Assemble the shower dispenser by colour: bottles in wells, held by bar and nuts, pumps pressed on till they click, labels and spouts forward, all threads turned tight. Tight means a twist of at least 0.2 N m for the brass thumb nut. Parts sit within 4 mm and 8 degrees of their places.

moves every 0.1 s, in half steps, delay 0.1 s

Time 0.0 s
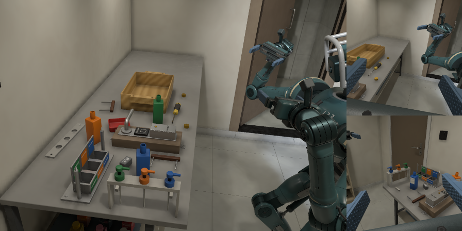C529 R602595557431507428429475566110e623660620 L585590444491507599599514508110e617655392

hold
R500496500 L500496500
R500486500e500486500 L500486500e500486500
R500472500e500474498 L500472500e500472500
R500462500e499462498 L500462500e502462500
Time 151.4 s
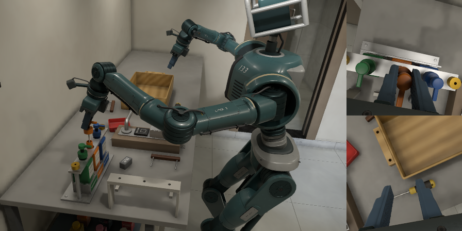C529 R504626600464593511530500595035e577601641 L433641465465594505512499599020e511607419

L500522500
hold
hold
hold
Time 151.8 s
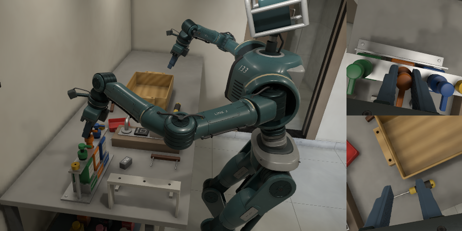C529 R504626600464593511530500595035e577601641 L433645465465594505511499599020e511609419

hold
L500506498
L500514498501498502500
L500518498
L500516500
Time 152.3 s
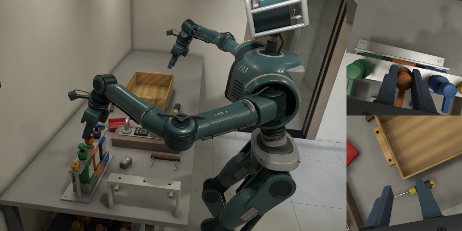C529 R504626600464593511530500595035e577601641 L433647465464593505511499599021e512609418

hold
L500504500
hold
L500500500
L500500500
L500510500
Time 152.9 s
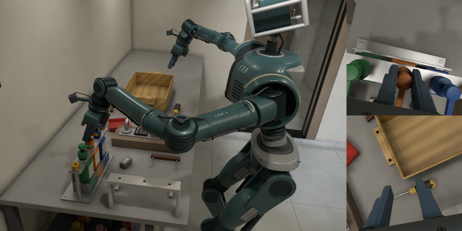C529 R504626600464593511530500595035e577601641 L433649465464593505511499599021e512611418

L500520500
L500528500
L500540500
L500548500
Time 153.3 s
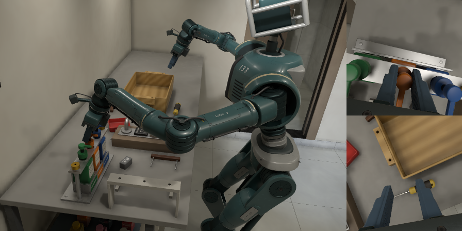C529 R504626600464593511530500595035e577601641 L433650465463593505510499599021e512611418

L500556498
hold
hold
L502554499
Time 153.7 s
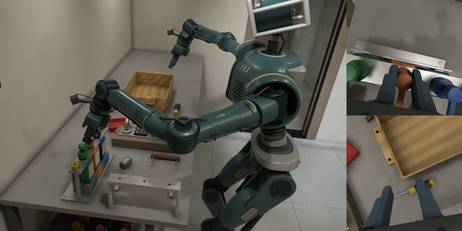C529 R505626600464593511530500595035e577601641 L433650465461592505510499599021e513612418

hold
L500552498
L500536498
L500520498
L500506498
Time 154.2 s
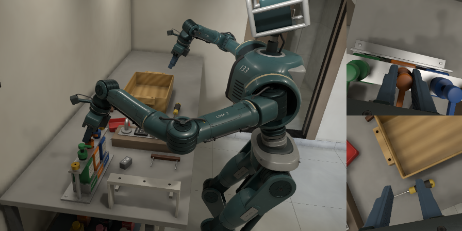C529 R504626600464593511530500595035e577601641 L433650465462592505510499599021e513612418

L500496498
L500494498
hold
hold
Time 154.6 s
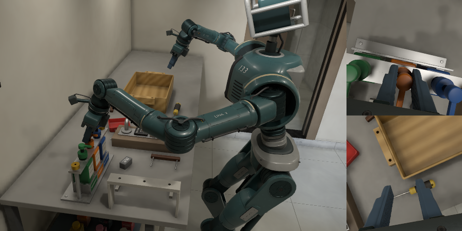C529 R504626600464593511530500595035e577601641 L433650465464593505511499599021e512611418

L501494502500500500522
hold
hold
hold
hold
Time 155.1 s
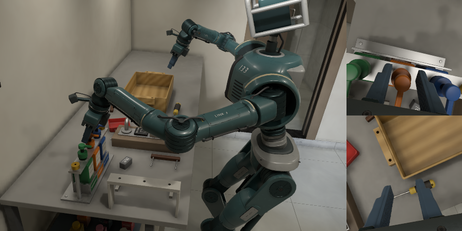C529 R504626600464593511530500595035e577601641 L433649465464593505511499599042e512611418

hold
L500488498
L500466500
L509440498
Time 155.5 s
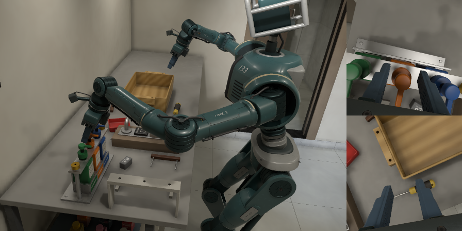C529 R504626600464593511530500595035e577601641 L433647465464593505511499599043e512610418

L527422498
L555426494
L584448493
L601464490
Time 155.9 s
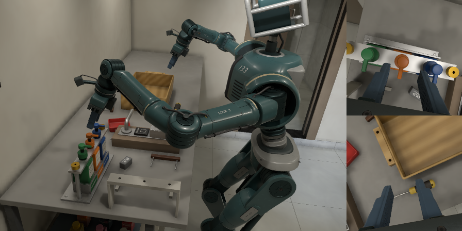C529 R504626600464593511530500595035e577601641 L442632464464593505511499599043e513605415

L605470491
L590476492
L567484495
L540490497502500499500
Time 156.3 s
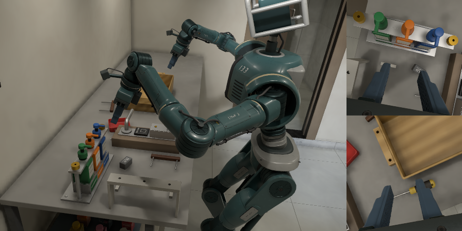C529 R504626600464593511530500595035e577601641 L462626462464593505511499599043e521604403

hold
hold
L500502500
hold
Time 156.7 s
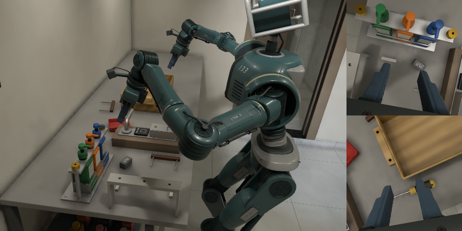C529 R504626600464593511530500595035e577601641 L465625462464593505511498599043e522603401

hold
hold
hold
hold
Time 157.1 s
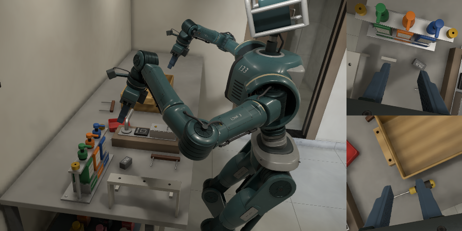C529 R504626600464593511530500595035e577601641 L465625462464593505511498599043e523603401

hold
hold
